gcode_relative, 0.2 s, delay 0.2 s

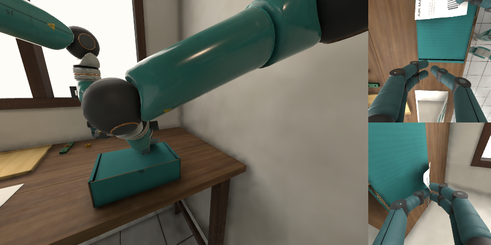R 567 87 139, 85 7 -52, 50 20 84, 0, tips 0 -8 145, 12 7 147, -12 6 147. L 570 228 163, 3 1 -100, -93 -36 -3, 4, tips 0 11 146, 12 -10 147, -12 -10 146. Base. Head -4 14. Camera 201 -6 281, 97 -7 -24, -7 -100 0

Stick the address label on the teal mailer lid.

T1 G91 G1 X-8.5 Y-2.7 Z-11.8 A-0.2 B0.8 C0.0 S0.0
T2 G91 G1 X10.1 Y-22.0 Z-10.8
